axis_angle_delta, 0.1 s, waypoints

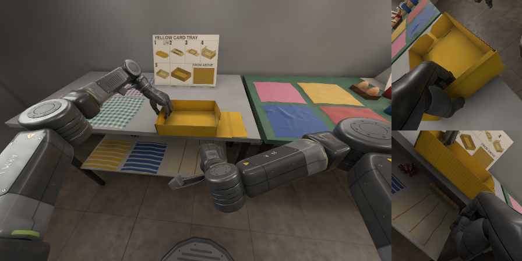R 419 13 838, 25 5 -97, 95 20 26, 0, tips 21 44 80, 17 47 124, 7 44 75, -10 40 66, -23 39 60. L 636 226 869, -1 0 -100, 8 100 0, 5, tips 15 -39 124, 21 -60 125, 4 -59 124, -12 -62 121, -27 -61 109. Base. Head 6 36. Camera 164 10 1265, 70 9 -71, 10 -99 -2

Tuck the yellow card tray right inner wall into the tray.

right position: -1.2 -2.6 -1.8; rotation: -0.74 0.07 0.67 0.8; gripper: 0.0; thumb: -0.1 0.1 0.0; index: 0.0 0.0 0.0; middle: 0.0 0.0 0.0; ring: 0.0 -0.1 0.0; little: 0.0 0.0 0.0
left position: -0.1 0.1 0.0; rotation: -0.03 0.06 -1.00 1.0; gripper: 0.0; thumb: 0.0 -0.9 -0.3; index: 0.0 0.8 -0.3; middle: 0.0 0.2 -0.1; ring: 0.0 0.0 0.0; little: 0.0 0.0 0.0
base: 0.0 0.0 0.0
head: 0.2 0.0
